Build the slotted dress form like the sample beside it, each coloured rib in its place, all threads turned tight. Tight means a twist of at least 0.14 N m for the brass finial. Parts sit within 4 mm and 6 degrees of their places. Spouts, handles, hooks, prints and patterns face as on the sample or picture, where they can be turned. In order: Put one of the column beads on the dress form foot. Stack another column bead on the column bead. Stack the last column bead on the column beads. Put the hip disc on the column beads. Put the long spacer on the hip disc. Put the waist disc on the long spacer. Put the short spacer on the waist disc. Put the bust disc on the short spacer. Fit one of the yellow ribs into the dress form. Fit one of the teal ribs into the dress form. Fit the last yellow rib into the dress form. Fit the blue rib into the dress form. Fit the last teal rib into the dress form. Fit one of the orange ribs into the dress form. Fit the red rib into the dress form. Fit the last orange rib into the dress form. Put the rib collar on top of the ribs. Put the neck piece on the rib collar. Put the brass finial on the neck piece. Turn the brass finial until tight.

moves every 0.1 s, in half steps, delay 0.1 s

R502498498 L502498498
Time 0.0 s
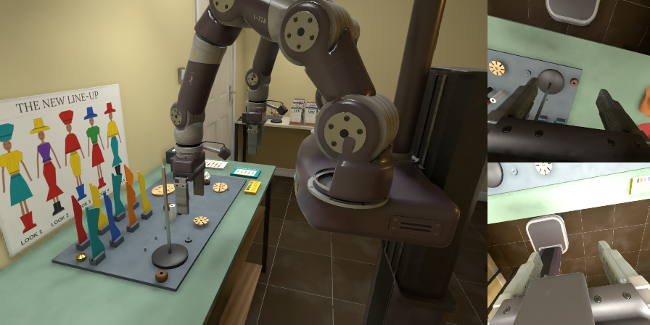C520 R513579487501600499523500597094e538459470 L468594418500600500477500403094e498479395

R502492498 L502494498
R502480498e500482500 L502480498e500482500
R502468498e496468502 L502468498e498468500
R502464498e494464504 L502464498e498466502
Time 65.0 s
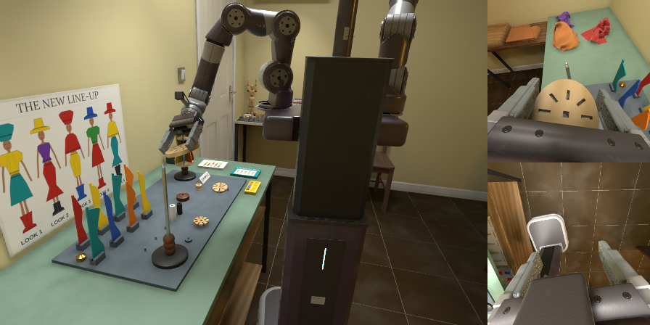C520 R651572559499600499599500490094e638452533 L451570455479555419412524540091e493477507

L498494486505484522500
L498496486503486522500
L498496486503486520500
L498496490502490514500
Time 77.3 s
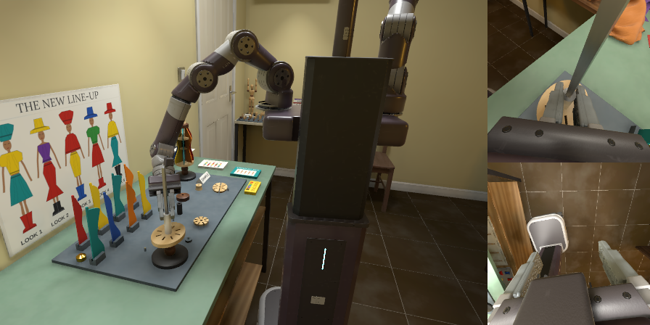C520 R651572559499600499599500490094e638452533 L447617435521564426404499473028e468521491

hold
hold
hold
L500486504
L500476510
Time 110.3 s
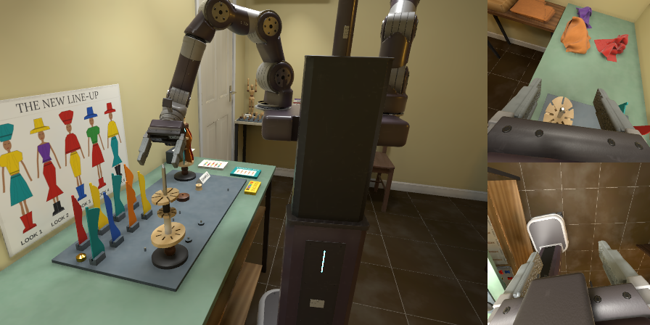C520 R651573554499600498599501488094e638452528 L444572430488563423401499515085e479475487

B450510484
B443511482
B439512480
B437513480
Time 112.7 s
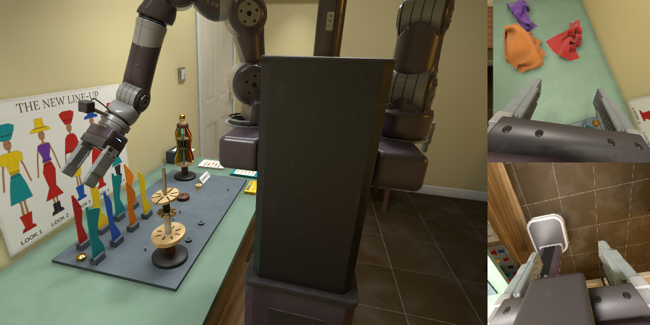C520 R633572473499600499596500473094e616452449 L408569400455571446423500564085e463468438

L492490614515566483500
L494494618513568480500
L494496620511570478460
L498500618509570478460
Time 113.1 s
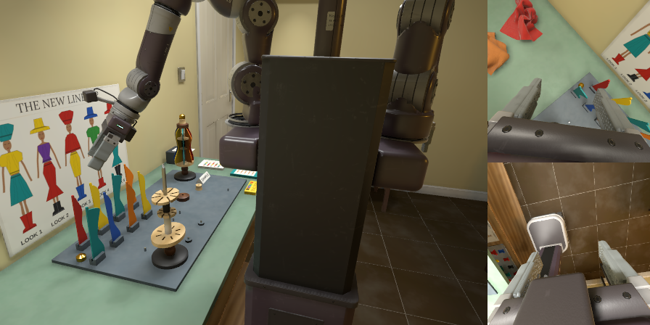C520 R633572473499600499596500473094e616452449 L407568425446581477462501592085e472462442

L500502612507568478460
L502504604503566480480e509514516
L502504600501564482500e491510518
Re502500500 L503506596499564482500e475504519
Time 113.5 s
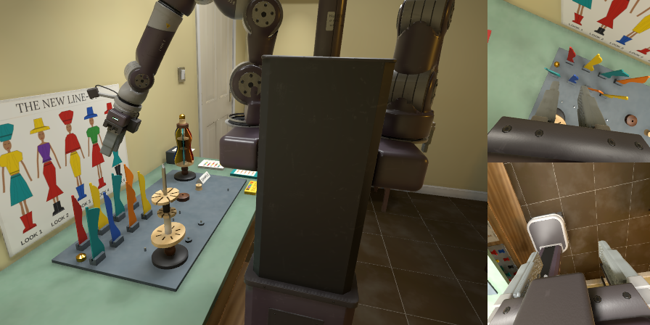C520 R633573473499600499596500473094e616452449 L407569447455589503510501600032e475463446

L505510592497564482500e471508521
L507512586497562484500e471514523
L509512580494560486500e471516527
L509514574494558488500e471518529
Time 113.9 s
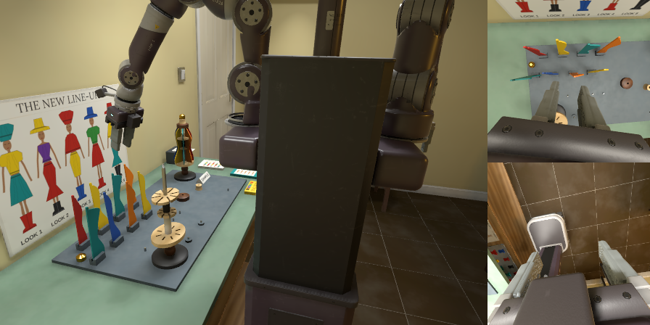C520 R633572473499600499596500473094e616452449 L407572466472594517552500585032e469464450

Re500500498 L512518570492556490500e469518531
L510520564492554492500
L510522560492552492500
L508524554490548494500
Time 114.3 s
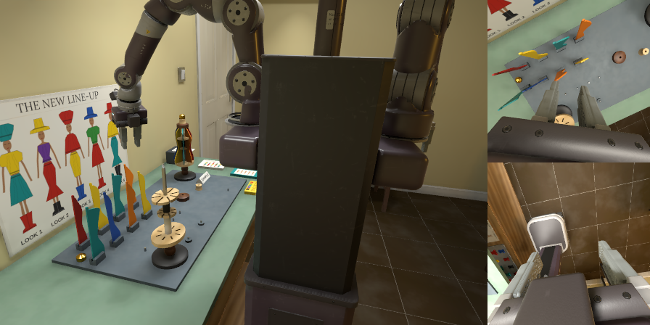C520 R633572473499600499596500473094e616452449 L409576481487597519582500557032e462468457

L508526550490546496500
L508528544492544496500
L507530538492540498500
L505532530492538500500
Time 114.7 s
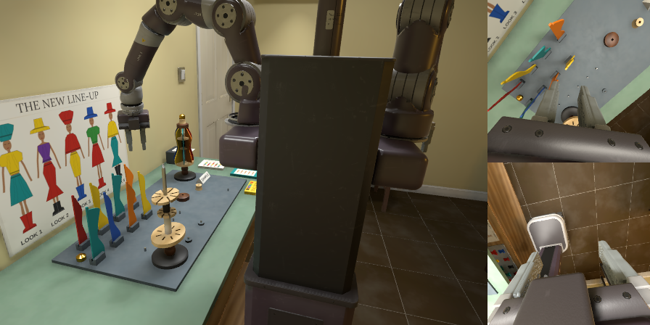C520 R633572473499600499596500473094e616452449 L411582491496599514596500527032e457474465

L505536526492536500500
L503538522492536500500
L501540516492536500500
L500544508490536502500
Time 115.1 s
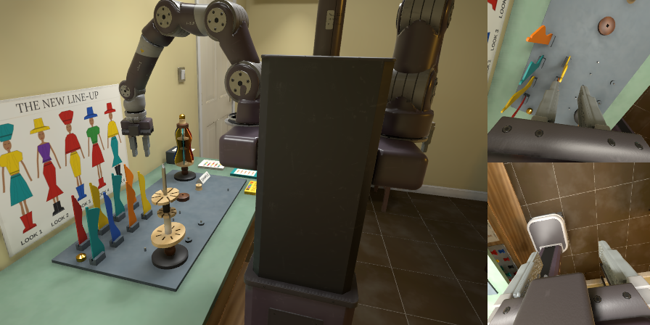C520 R633572473499600499596500473094e616452449 L411590497500600507600500500032e453481472

L500544504490534502500
L500538500492530502500
L498528498496522502500
L500514498498512502500
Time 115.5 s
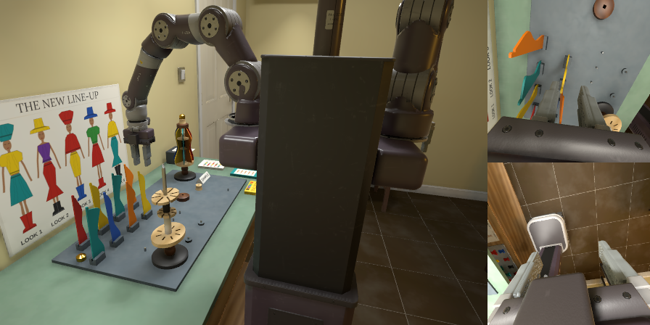C520 R633572473499600499596500473094e616452449 L411600498501600500597499476032e450489476

hold
hold
hold
hold
hold
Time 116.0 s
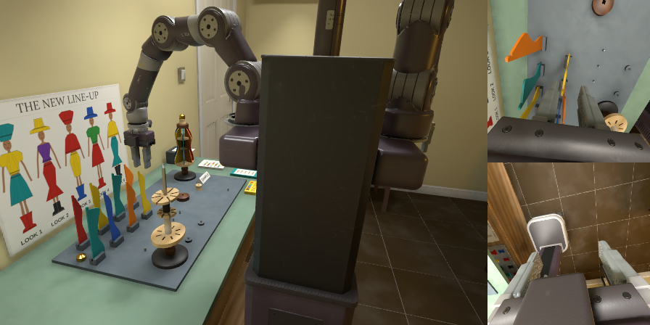C520 R633572473499600499596500473094e616452449 L410601498500600500596500473032e449490477

L500508500
L500518502
L502532502
L502538502
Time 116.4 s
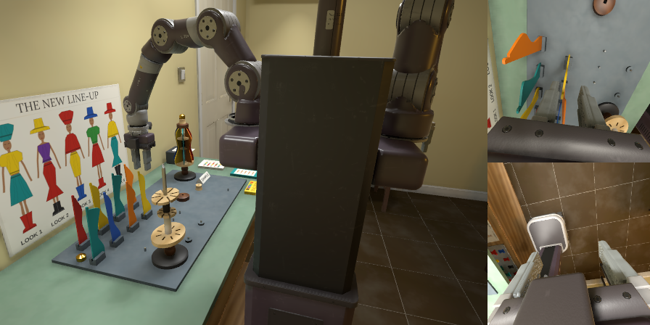C520 R633572473499600499596500473094e616452449 L410604498500600500596500473032e449492478

L502534500
L500524500502500502468
L502512498
hold
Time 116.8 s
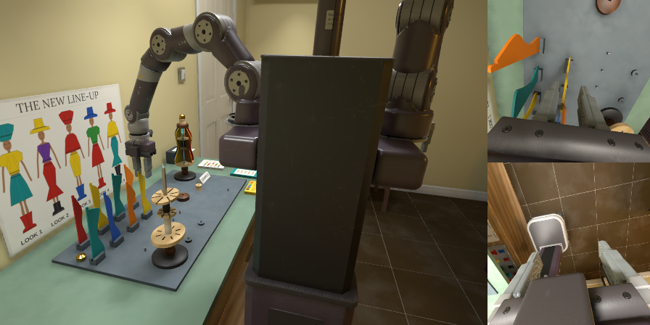C520 R633572473499600499596500473094e616452449 L410611499500600500596500473018e447498479

L502498498
hold
hold
L502488498
L502474496500498500500
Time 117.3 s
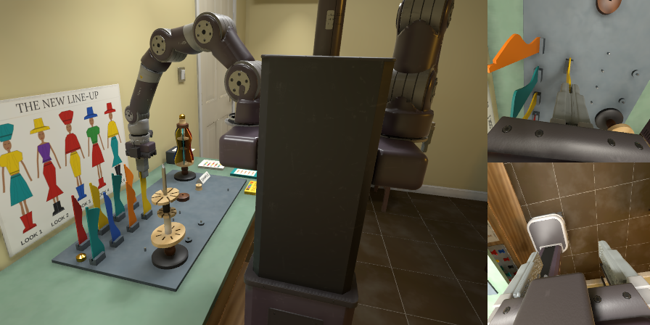C520 R633572473499600499596500473094e616452449 L410611498500600500596500473003e447498479

L506456490500496500500
L513444480500492500500
L523434459500482500500
L532426439498472498500
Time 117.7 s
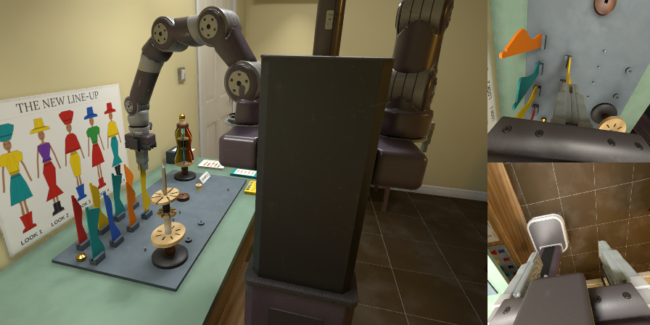C520 R633572473499600499596500473094e616452449 L412601496499600501598501478003e449491477

L539420427498468498500
L541418423498466498500
L543416419500464498500
L543414419498464498500
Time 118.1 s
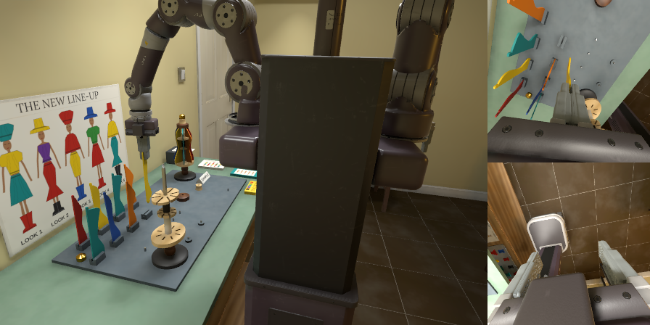C520 R633572473499600499596500473094e616452449 L420585481499600501600501502003e458474466

L543414421498464498500
L545414422498464498500
Re500500498 L545416422498462498500e574438455
L545418424498464498500
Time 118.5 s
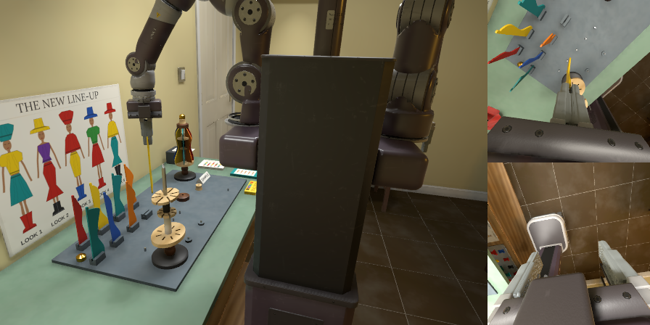C520 R633572473499600499596500473094e616452449 L429567464499600501596501528003e473460455

L543426429498468498500
L540438437498472498500
L534454449498480498500
L525470459498490498500
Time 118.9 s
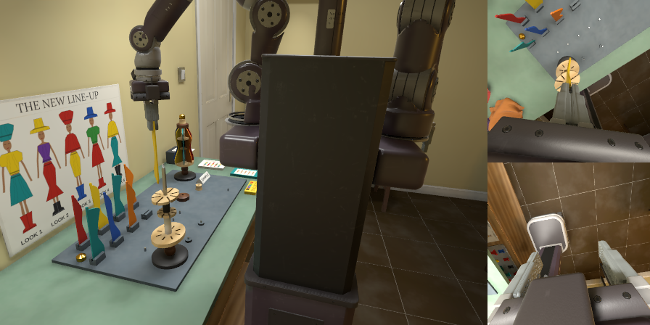C520 R633573473499600499596500473094e616452449 L438552450499600501587501549003e489450448

L517488469
L511500478
L504504490
hold
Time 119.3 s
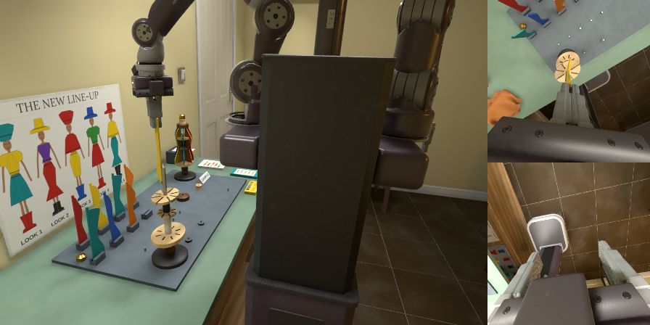C520 R633572473499600499596500473094e616452449 L442550444500600501586500551003e494448446

hold
hold
Re492506490 L502508504
Re492506488 L500518506498500500500e486506502
L500524508e478502503
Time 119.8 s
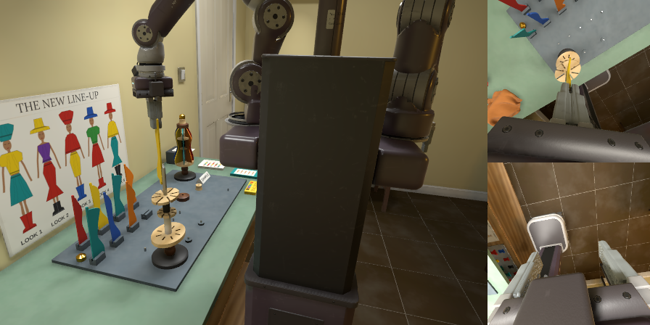C520 R633573473499600499596500473094e616453448 L442551445500600500586500551003e494449446

Re500498500 L498522508e474498503
L500520506500500500500e482502501
L500516502
L500520500
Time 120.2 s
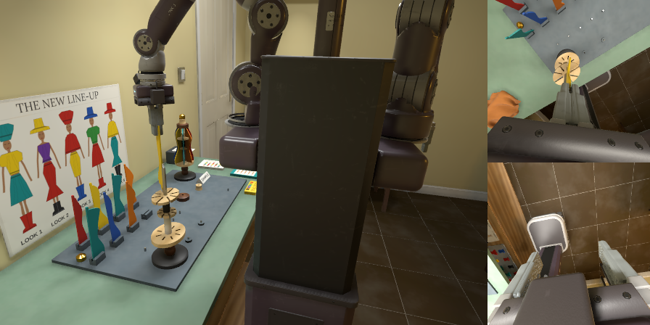C520 R633572473499600499596500473094e615453448 L442556446500600499586500551003e489449447

L500530500
L500544500
L500554500
L502550498
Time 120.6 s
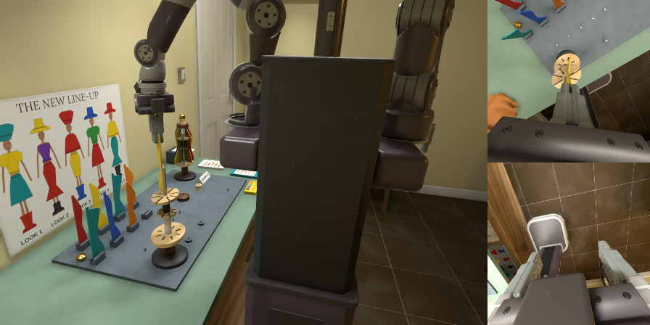C520 R633573473499600499596501473094e615453447 L442563446500600499586500551003e484452447

L502544498
L502550500
L502560498
L502566498
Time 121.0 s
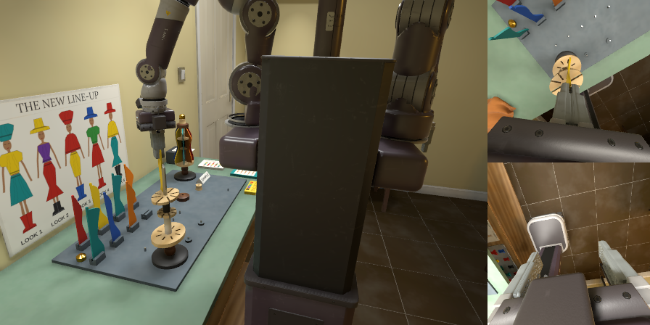C520 R633572473499600499596501473094e615453447 L442574446500600499586500551003e476457447

L502564498
L502550500
L502534500
L502524500
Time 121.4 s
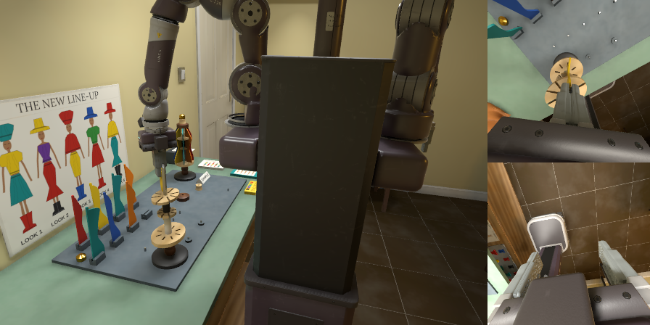C520 R633572473499600499596500473094e615453447 L442588446500600499586500551003e466465447

L502518498
hold
L500502500
hold
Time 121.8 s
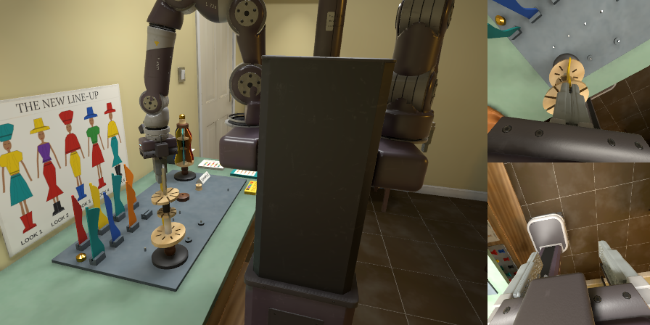C520 R633572473499600499596500473094e615453447 L442592446500600499586500551003e463468446

hold
L502500500500500500510
L502500500500500500507
hold
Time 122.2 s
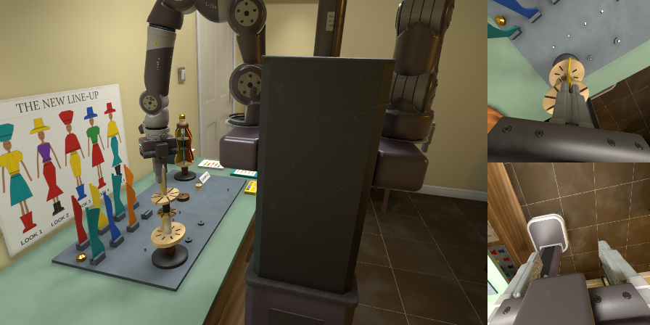C520 R633573473499600499596500473094e615453447 L442592446500600499586500551013e463469447

hold
hold
L502488500
L500472500
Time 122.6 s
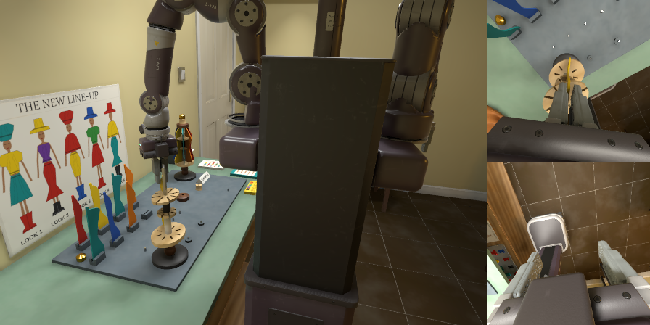C520 R633572473499600499596500473094e615453447 L442592446500600499586500551010e463469447

L498454500
L496444498500502500500
L484458495500508500500
L468482491500516498500
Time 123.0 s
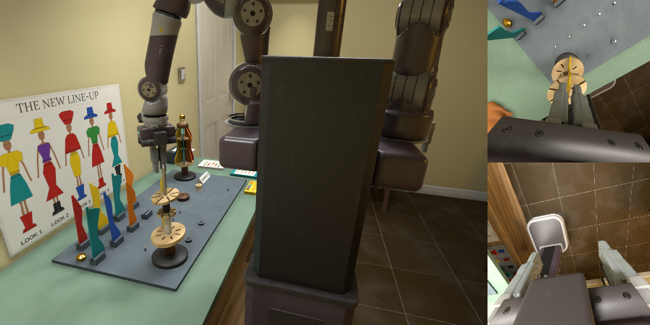C520 R633572473499600499596500473094e615453447 L441582446499600499587501550010e469462447

L442510486500526498500
L421530481500536500522
L403544477500546500500
L393548474502552500500
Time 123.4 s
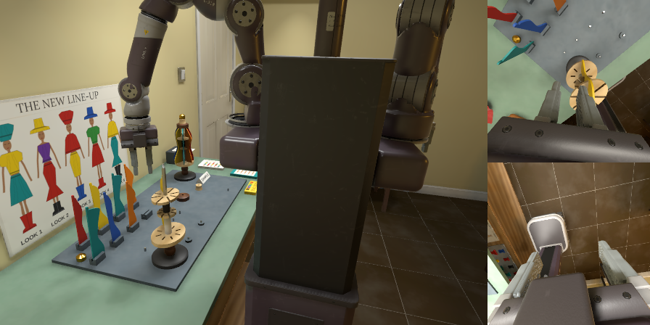C520 R633572473499600499596501473094e615453447 L428585442501600499596500530032e462466445

L387550472502554502500
L389548472500552502500
L403544477500546502500
L421536479500538504500
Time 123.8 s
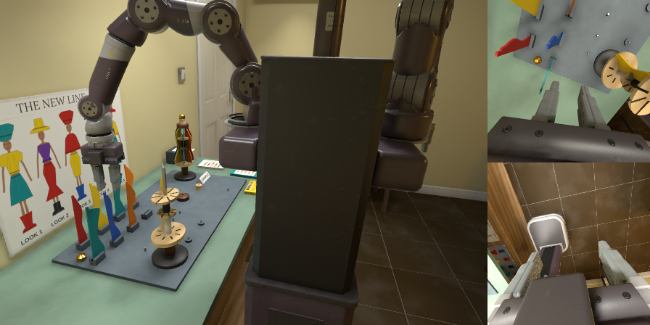C520 R633572473499600499596501473094e615453447 L404595436501600500600498492032e446481441

L444524486500528504500
L468514491500518502500
L486504496
hold
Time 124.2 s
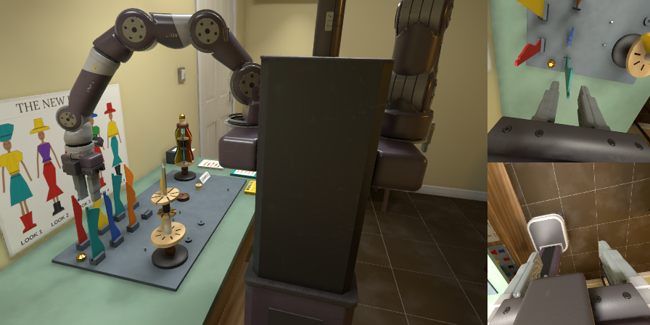C520 R633572473499600499596500473094e615453447 L393601433501600500597499474032e438491439

L500498502500500502500
hold
L502500500
L502510500
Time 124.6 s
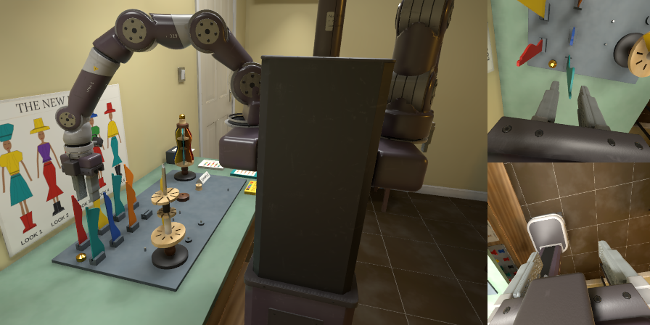C520 R633572473499600499596500473094e615453447 L393600433500600500597500474032e438491439

L500520500500500502500
L498532500
L498538500
L502536502
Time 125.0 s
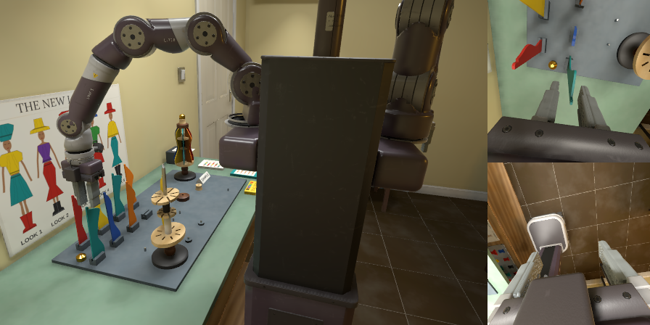C520 R633572473499600499596500473094e615453447 L392606433500600500596500474032e437495439

L502526502500500500468
L502512500
hold
L504498500500500502500
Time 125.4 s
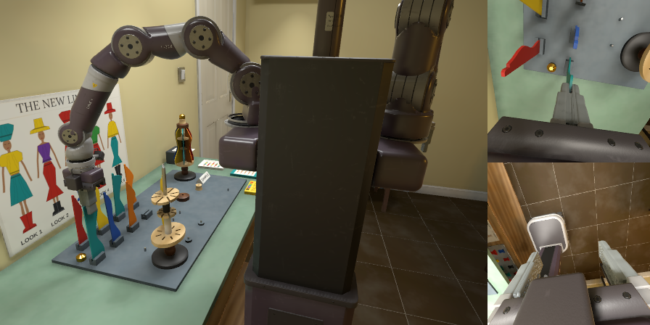C520 R633572473499600499596500473094e615453447 L392611433500600500596500474003e435500439

hold
L502498500
hold
hold
L502486500
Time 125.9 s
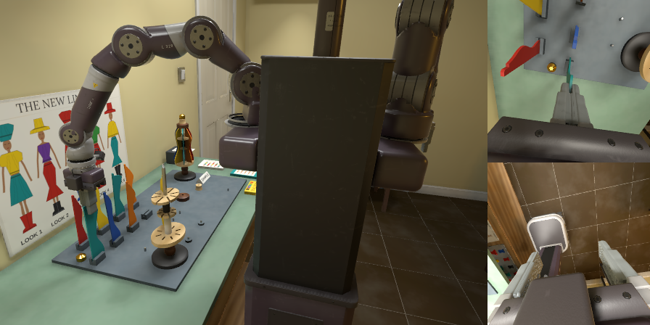C520 R633572473499600499596500473094e615453447 L392611433499600500596501474003e435499439

L502472500
L504460500500504500500
L506456500500512500500
L512458500500526500500
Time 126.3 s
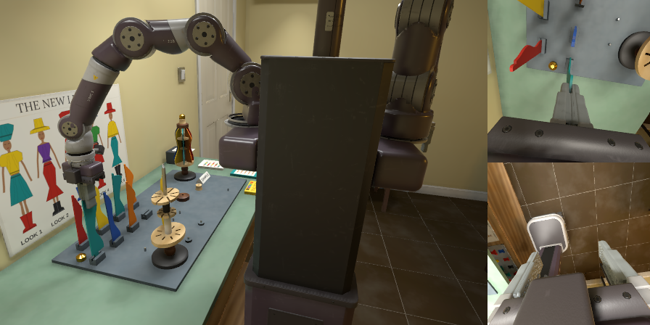C520 R633572473499600499596500473094e615453447 L393605433499600500596501472003e437495439

L518458501500540500500
L524454499500554498500
L528450499500562498500
L532448497500566500500
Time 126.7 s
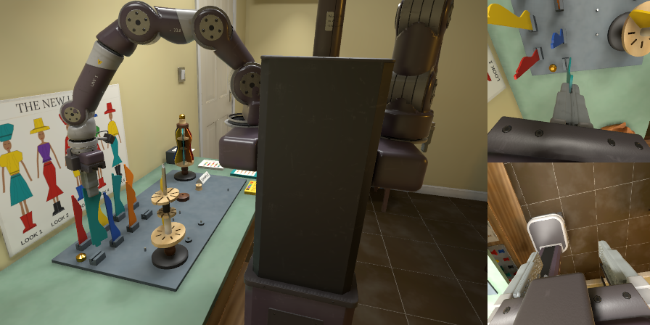C520 R633572473499600499596500473094e615453447 L396596433499600500582501442003e441487439

L536446495500568500500
L540446493500572498500
L542446491500576498500
L544444490500580498500
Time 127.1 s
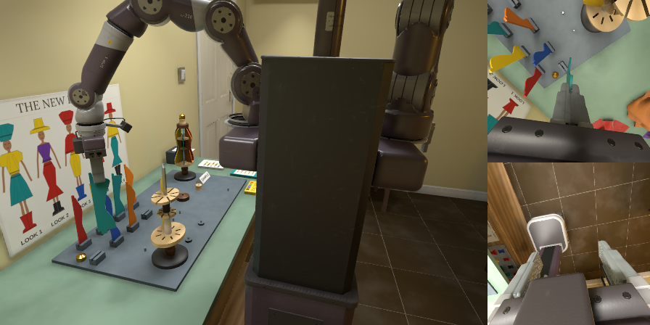C520 R633572473499600499596500473094e615453447 L404585433499600500542501409003e448476439

L548442488498584500500
L553440484498588500500
L555438482500588498500
L555438484500588498500
